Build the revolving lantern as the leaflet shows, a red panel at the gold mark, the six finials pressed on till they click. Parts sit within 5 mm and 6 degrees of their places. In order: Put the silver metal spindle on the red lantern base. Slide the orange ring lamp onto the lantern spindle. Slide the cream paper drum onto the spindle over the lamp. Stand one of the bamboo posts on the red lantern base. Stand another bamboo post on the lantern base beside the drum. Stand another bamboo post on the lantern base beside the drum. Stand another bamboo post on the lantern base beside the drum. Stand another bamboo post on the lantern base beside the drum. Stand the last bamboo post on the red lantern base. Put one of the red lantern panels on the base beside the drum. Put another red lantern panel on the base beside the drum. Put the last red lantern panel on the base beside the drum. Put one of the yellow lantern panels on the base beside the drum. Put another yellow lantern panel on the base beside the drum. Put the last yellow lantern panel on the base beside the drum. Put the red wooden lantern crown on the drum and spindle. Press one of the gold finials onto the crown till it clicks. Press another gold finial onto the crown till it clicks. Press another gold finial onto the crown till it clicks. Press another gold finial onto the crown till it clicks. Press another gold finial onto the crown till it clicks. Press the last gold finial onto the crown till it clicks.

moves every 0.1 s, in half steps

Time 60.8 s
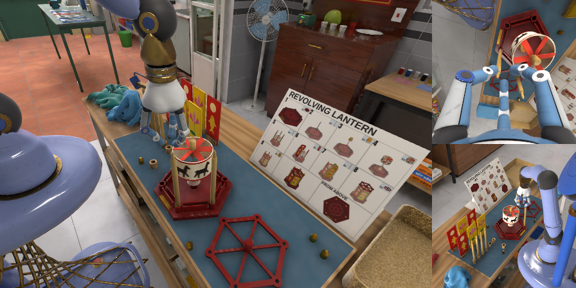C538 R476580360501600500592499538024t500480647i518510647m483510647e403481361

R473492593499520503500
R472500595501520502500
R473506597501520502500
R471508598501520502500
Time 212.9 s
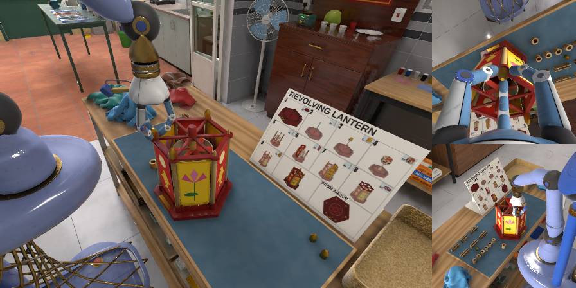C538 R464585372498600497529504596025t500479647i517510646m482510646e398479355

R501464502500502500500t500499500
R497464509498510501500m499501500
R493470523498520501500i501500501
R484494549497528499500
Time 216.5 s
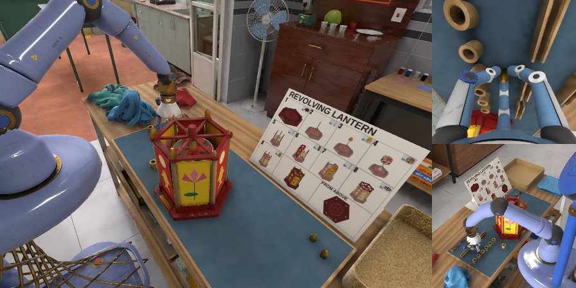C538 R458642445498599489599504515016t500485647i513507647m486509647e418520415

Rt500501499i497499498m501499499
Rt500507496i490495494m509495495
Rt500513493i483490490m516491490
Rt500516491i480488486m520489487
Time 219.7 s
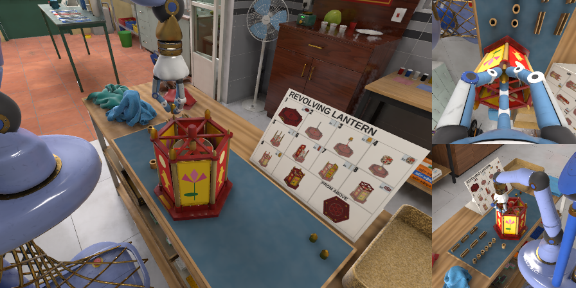C538 R473581395498600493599503517011t500487646i511506646m487508646e407483370

R498504501501500502500
R498508501
R500510500
R500512500i480493488m519487487
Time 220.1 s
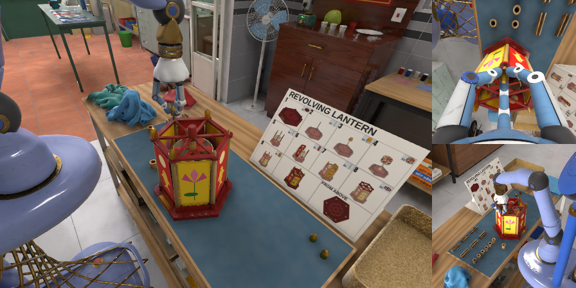C538 R473583395497600494599504517011t500487646i511506646m487508646e408483370

R500512500
R500512500
R500512500
R500510500
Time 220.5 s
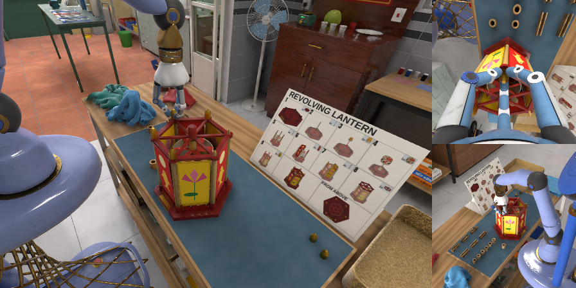C538 R473585395497600493599504517011t500487646i511506646m487508646e408484371

R500510500
R500510500
R500512500
R500516500
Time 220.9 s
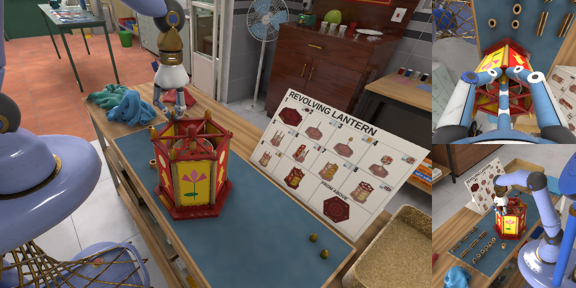C538 R473586395497600494599504517011t500488646i511506645m487507645e409484372

R500520500
R500522500
R500500500i482490489m520490489
hold
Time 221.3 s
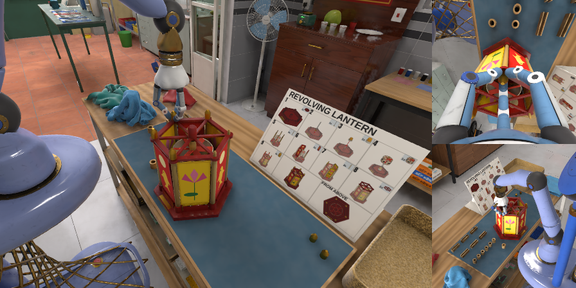C538 R473587395497600493599504517011t500488646i510505645m485507646e409484372

hold
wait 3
R500500500
R500498500t500511494i486493492m516491491
Rt500504499i495498498m506497498
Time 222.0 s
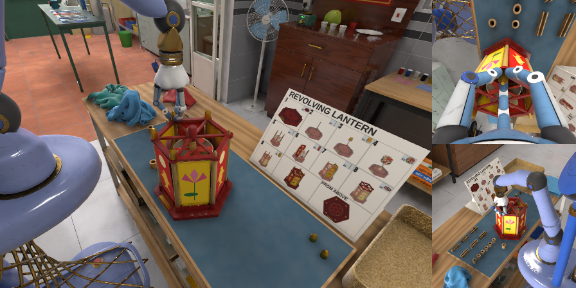C538 R473587395497600493599504517011t500487646i510505645m485507646e409484372

Rt500499500i501500500m499500500
Ri501501500m499501500
Rt500499499i501501499m499501499
Rt500498499i501501499m498501499
Ri502501500m498501500
hold
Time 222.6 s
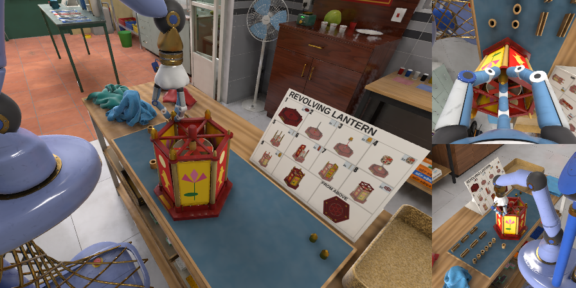C538 R473587395497600494599504517018t500484645i513507645m482509646e409484372

Rt500496501i504503501m498502501
R500492500t500495501i505503501
R500484500i505503501m500501500
R500472500i503502501
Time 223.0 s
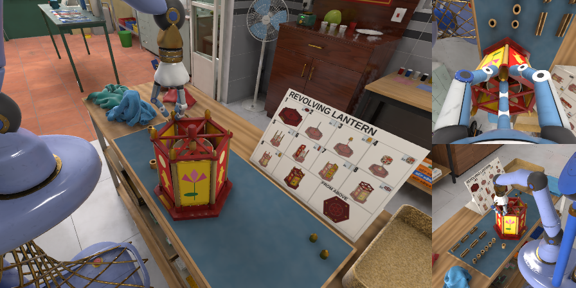C538 R473584395497600494599504517026t500479646i518510646m481511646e408484371

R498462501t500499500
R500458500
R499460498i501501500
R499470498
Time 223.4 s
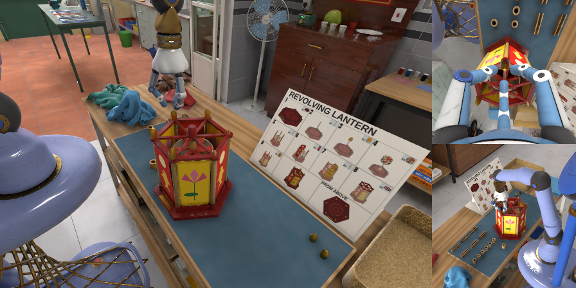C538 R473576395497600494599504517027t500478646i519511646m481511646e406482368

R500478500
R500488500
hold
hold
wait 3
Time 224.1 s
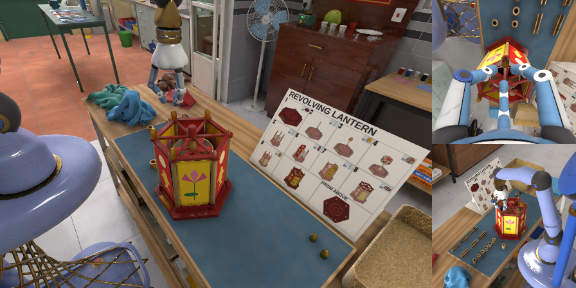C538 R473574395497600494599504517028t500478646i519511646m481511646e405482367

B500496500
B500488500
B499479501
B499471501
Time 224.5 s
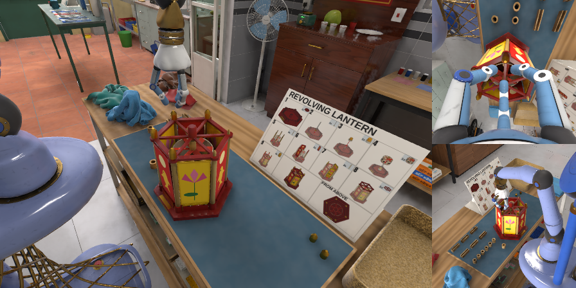C538 R476574391497600493599504517028t500478646i519511646m481511646e408482363

B499464501
B500457502
B499451502
B499447502
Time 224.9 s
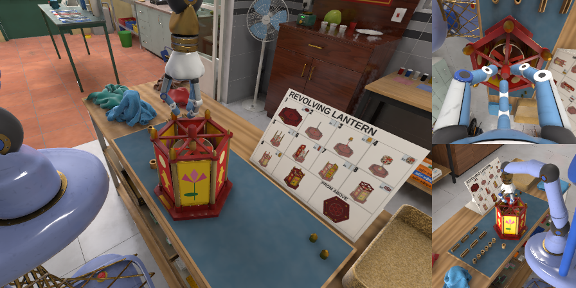C538 R486574378497600493598504517028t500478646i519511646m481511646e418482349

B499445502
B499445502
B499444502
B499446502
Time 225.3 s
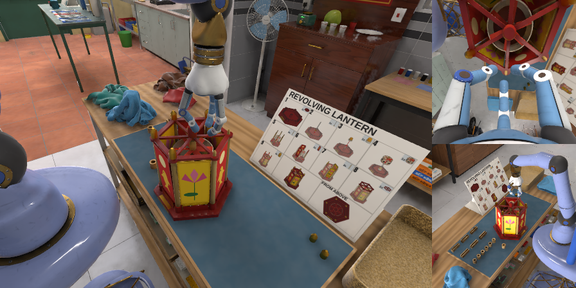C538 R500574359497600493598504518028t500478646i519511646m481511646e432482331

B499450501
B499454501
B499460501
B499466501
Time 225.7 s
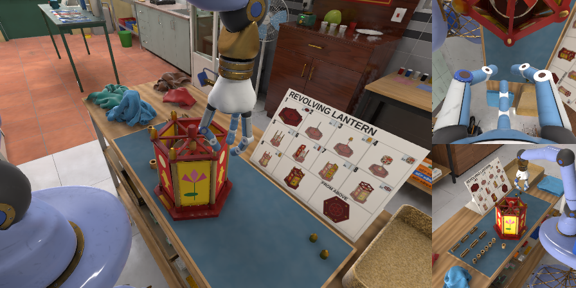C538 R511574343497600494598504518028t500478646i519511646m481511646e444482315

B499475501
B500484501
B500492500
hold
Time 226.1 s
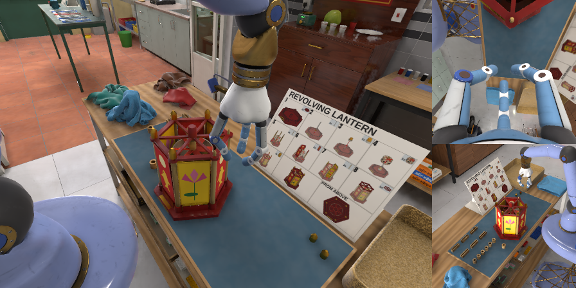C538 R516574337497600494598504518028t500478646i519511646m481511646e448482309

hold
hold
hold
R518518498
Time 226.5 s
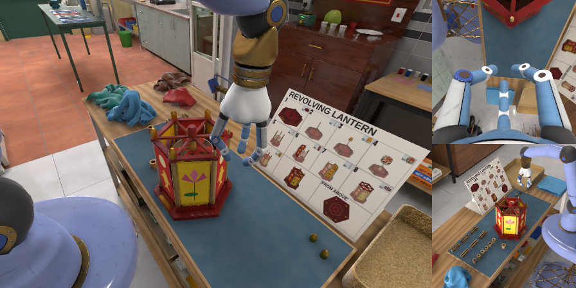C538 R516574337497600494598504518028t500478646i519511646m481511646e448482309

R539538496500498500500
R561556495502496499500
R572568494502496499500
R577576492504496499500
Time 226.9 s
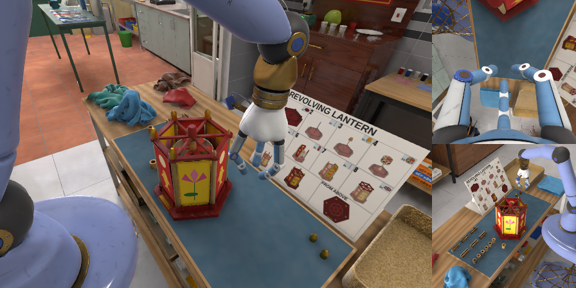C538 R527584337497600494598504520028t500478646i519511646m481511646e459488316

R579578491503496497500
R579576491505496496500
R579576491505494496500
R581576491505494496500
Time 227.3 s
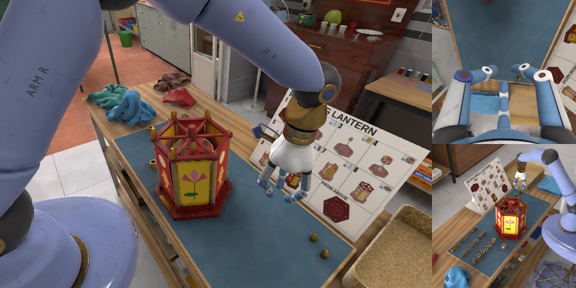C538 R544601335497600496597504524028t500478646i519511646m481511646e475499322

R579576491505496496500
R579576491505496496500
R579576491
R577574492503496497500
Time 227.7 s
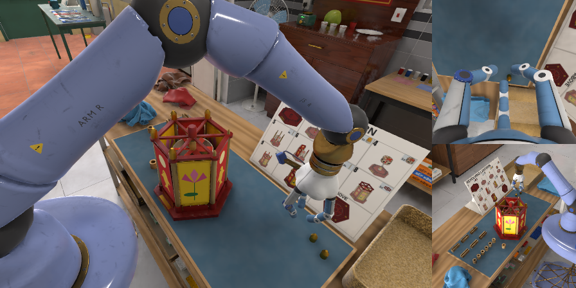C538 R560618333498600498596502526028t500478646i519511646m481511646e491515323

R573570493503494495500
R559556494
R541538495
R520518498
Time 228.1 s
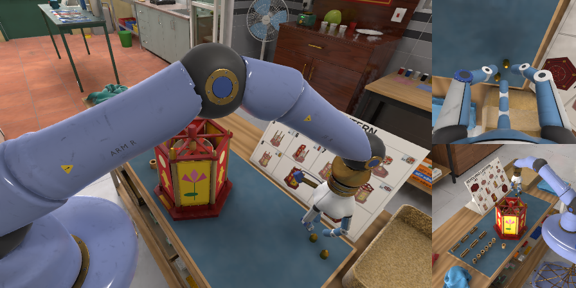C538 R573630332499600499596501529028t500478646i519511646m481511646e501530322

hold
hold
hold
R499518504502498499500
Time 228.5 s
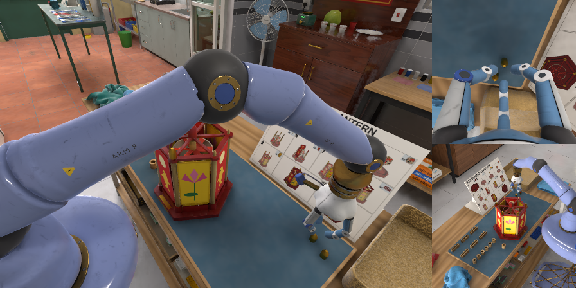C538 R574630332500600500596500529028t500478646i519511646m481511646e502531321

R499536504
R499546503
R501544502t500502500i498499500m502499500
R500536500t500504500i497498500m504498500
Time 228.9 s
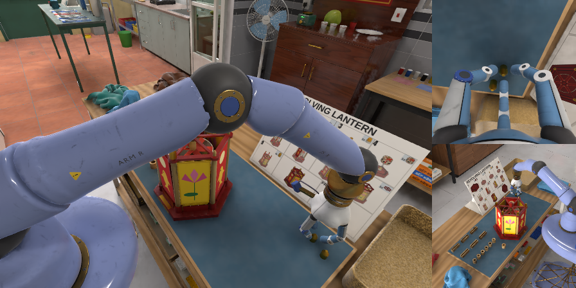C538 R573639333500600500595500530027t500479646i519511646m482510646e503536322

R500522500t500504500i497498500
R500510500t500504500i496498500m504498500
Rt500504500i496498500m504498500
Rt500504500i496498500m504498500
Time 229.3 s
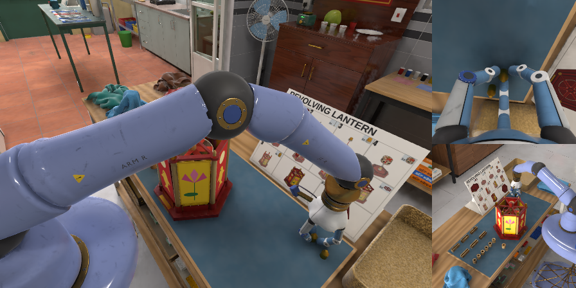C538 R573642333500600500595500530017t500484646i515509646m486508646e504538322

Rt500504500i496498500m504498500
Rt500499500i498499500m499500500
Rt500506497i493496496m508495496
Rt500512493i486492491m515491490
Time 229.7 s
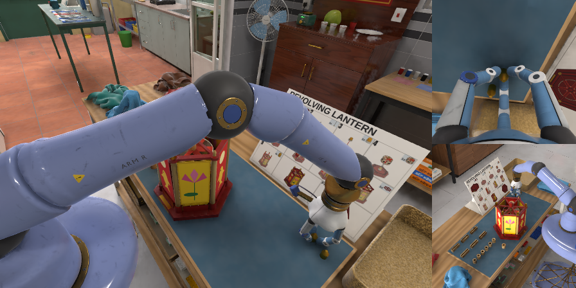C538 R573642333500600500595500530013t500485646i512507646m487508647e504538322

Rt500517491i481489487m521488486
R499498498m520488487
R499490498t500515492i483490489
R500480500
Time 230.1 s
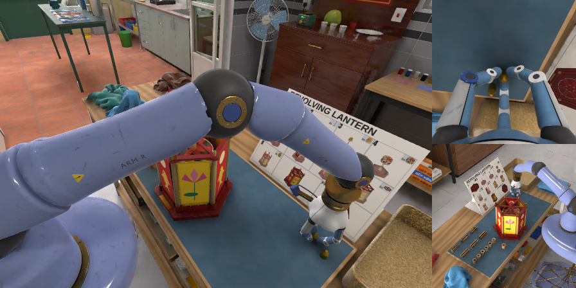C538 R573641333500600500595500530011t500487646i512506645m488507646e504537322

R500466500
R498454501
R487438511500504500500
R469426522501508502500
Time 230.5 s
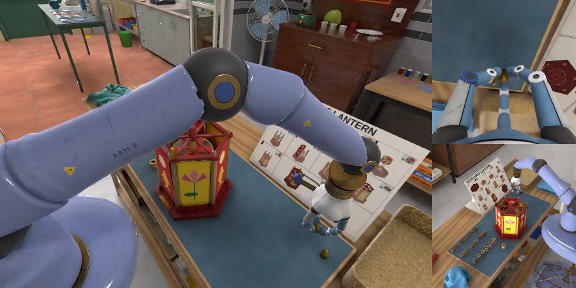C538 R572630334500600501596499528011t500487646i512506645m488507646e501530322

R453422536499510503500
R441426544498510501500i482492489
R432432551500510500500
R431434552501510502500
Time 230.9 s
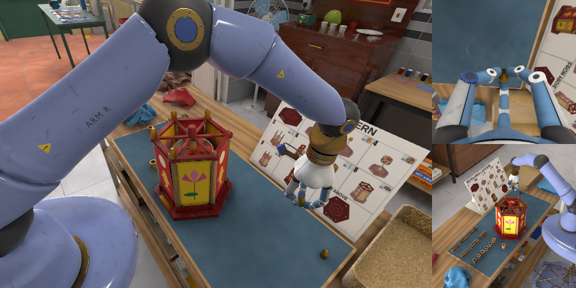C538 R559614344501600501598499521011t500487646i511507645m488507646e490515326

R430434550499512503500
R431436552499512503500e434450523
R429436552499510503500
R429438552499510503500
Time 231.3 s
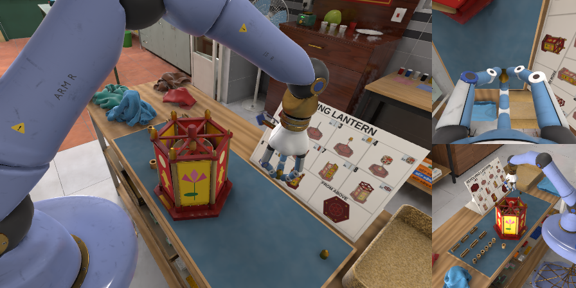C538 R544601354500600500599500513011t500487646i511507645m488507646e476503330

R429438552499510503500
R429438552499510503500
R427438553501510502500
R427442553501510502500
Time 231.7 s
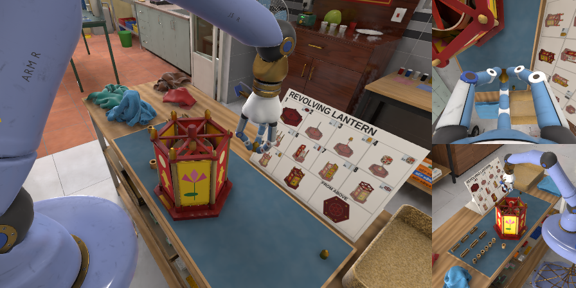C538 R528587366500600501600500505011t500487646i511507645m488507646e463495330

R427450555498512501500m519487487
R430462556498510501500
R444478548501508502500
R460494534501506502500
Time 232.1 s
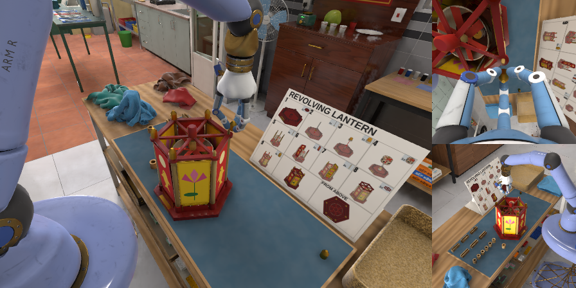C538 R515581376500600500600500498011t500487646i511507645m488507646e454491329

R481500519
hold
hold
hold
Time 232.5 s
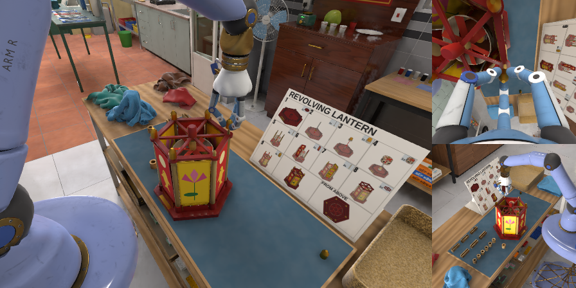C538 R513581377500600500600500498011t500487646i511507645m488507646e453491330

R501500502499500503500
R502502506495500504500
R502506506495500504500
R501508504
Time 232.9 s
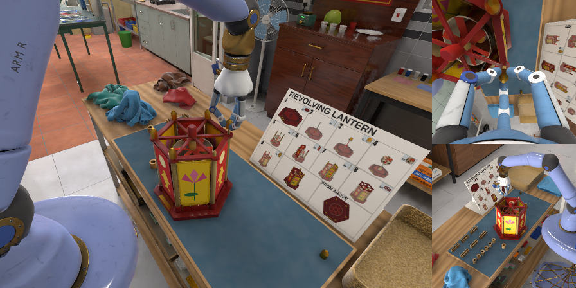C538 R513582378497600497600502497011t500487646i511507645m488507646e454493332

R500510500
R501512497
R502512499
R500510500
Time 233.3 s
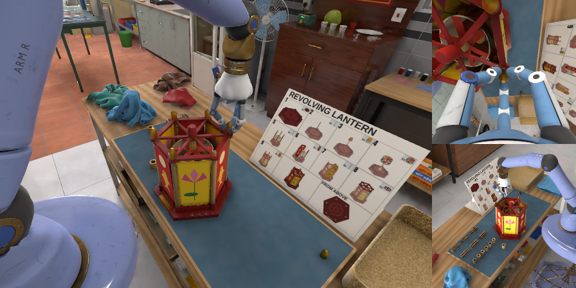C538 R514584378497600497600503498011t500487646i511507645m488507646e454493333

R500510500
R500512500
R500512500
R500510500
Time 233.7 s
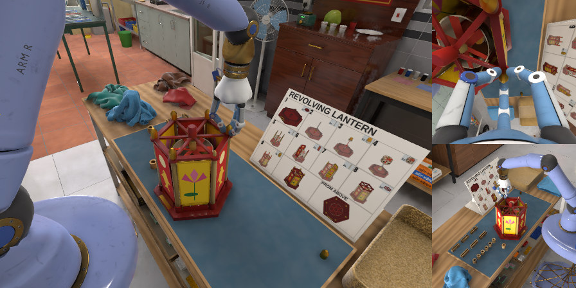C538 R514586378497600497600502498011t500487646i511507645m488507646e455494333

R500512500i484492490
R500516500
R500520500
R500522500
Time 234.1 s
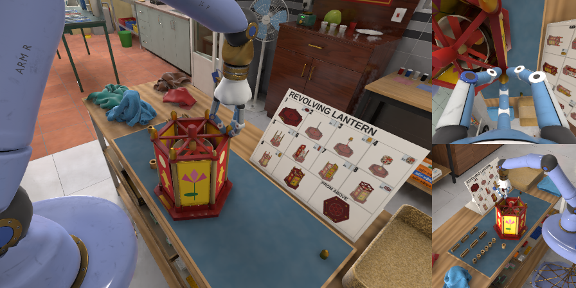C538 R514587378498600498600502498011t500487645i511507644m488507645e455494334

R500500500i483490490m519489488
hold
hold
hold
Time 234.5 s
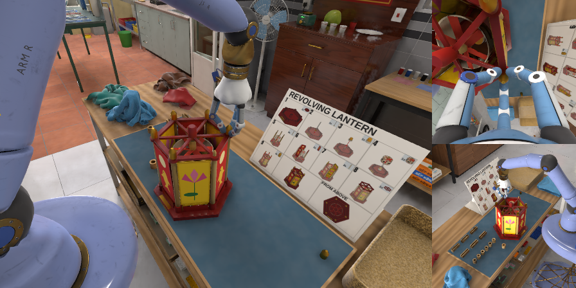C538 R513587378498600497600502498011t500487646i511506644m487507646e455494333

hold
hold
R501500497
Rt500511495i487493493m515491492
R500500500t500504499i495498498m505497498
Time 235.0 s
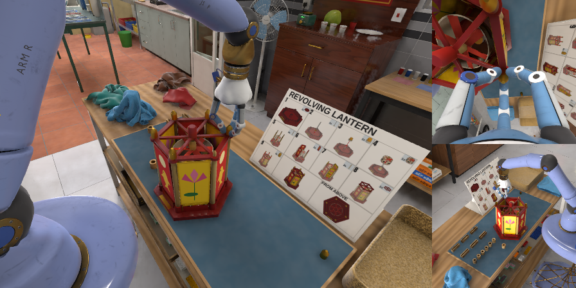C538 R514587378498600497600502498012t500486646i511506645m487507646e455494333

Rt500499500i501500500m499500500
R500500500i501501500m499501500
Rt500499499i501501499m499501499
Rt500498499i502501499m499501499
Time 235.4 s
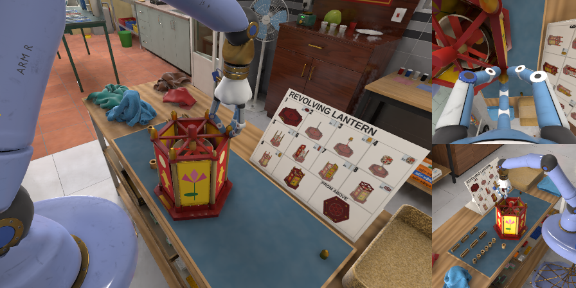C538 R514587378497600497600502498017t500484646i513508644m485509646e455494333

Ri502501500m498501500
hold
R500498500t500496500i503502501m497502500
R500492500t500496501i504502502m497502501
R500484500
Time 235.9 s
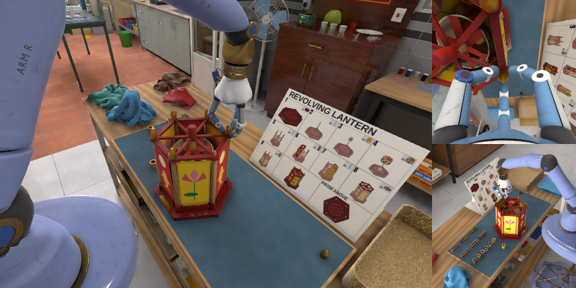C538 R514586378497600497600503498023t500480646i516509645m482510646e455494333

R500472500t500498501i503502501
R501462497
R509464489500498500500
R522474478500496500500
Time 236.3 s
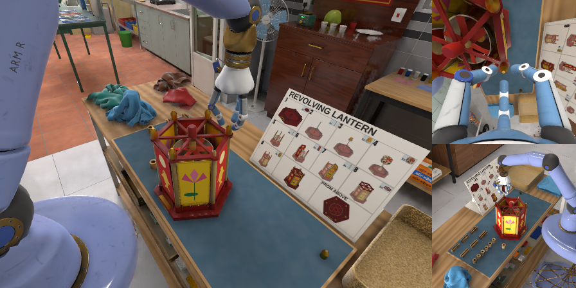C538 R514579377498600497600502498028t500478646i519511646m481511647e454492331

R542502461500494500500
R558530446500494500500
R566548439500494500500
R568556438502494499500
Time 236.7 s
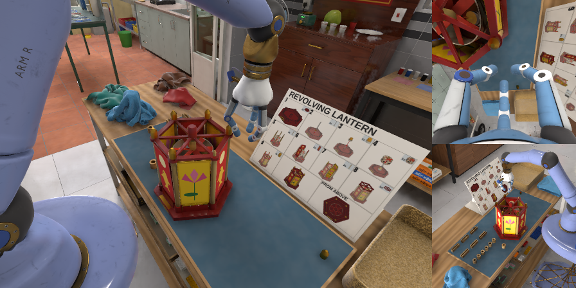C538 R526584367497600497600503502028t500478646i519511646m481511647e460494330

R569560440502494499500
R568562438501496497500
R566560439501496497500
R566562439501494497500
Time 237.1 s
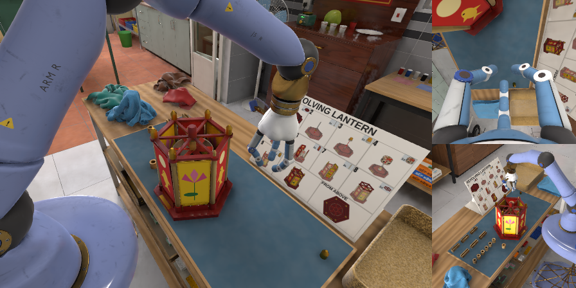C538 R540597354498600498600502506028t500478646i519511646m481511647e472500329

R567562441501494497500
R569562440501496497500
R567560441501496497500
R567562441501494497500
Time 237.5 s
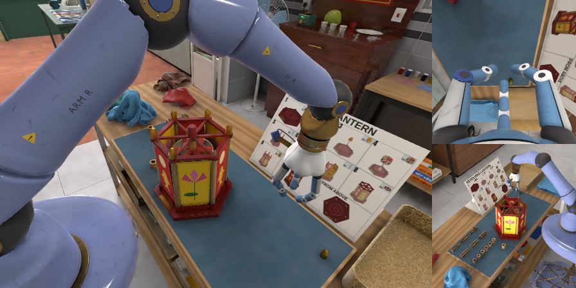C538 R555610342498600499599502510028t500478646i519511646m481511647e485510326

R565562441501494497500
R567562441501496497500
R565560441501496497500
R562558444501494497500
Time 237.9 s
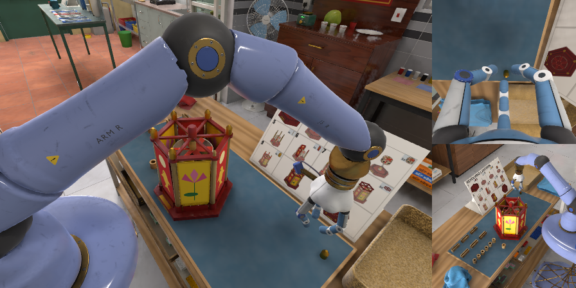C538 R569623329499600500599501514028t500478646i519511646m481511647e498523320

R549546457
R534530470
R517514486
R505504496499498498500
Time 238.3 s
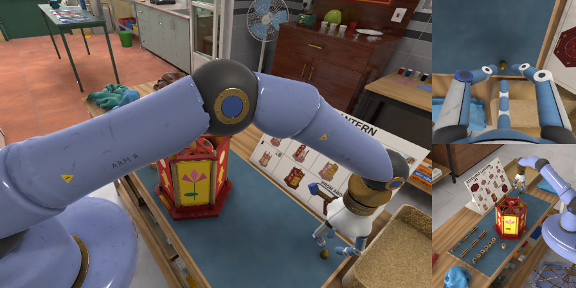C538 R577631322499600500599501515028t500478646i519511646m481511647e504532316

hold
hold
hold
R499518496
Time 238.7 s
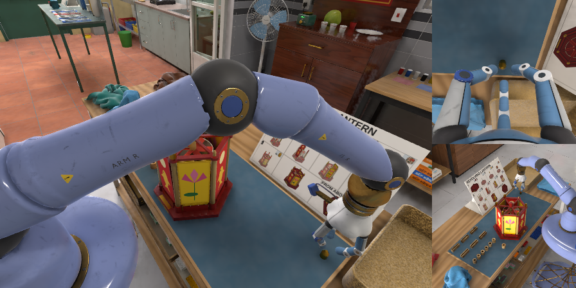C538 R577631322500600500599500516028t500478646i519511646m481511647e504532316

R498536494
R498546494500502500500
R499544498t500503500i498499500m503498500
R500534500t500505500i496498500m505497500
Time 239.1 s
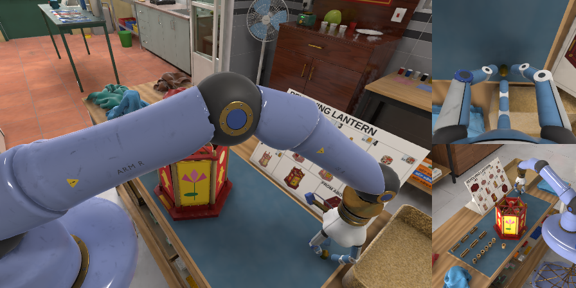C538 R577639321500600500599501515027t500479647i519511646m482511647e506537316

R500522500t500505500
R500510500t500505500i496498500m505497500
Rt500505500i496498500m505497500
Rt500505500i496498500m505497500
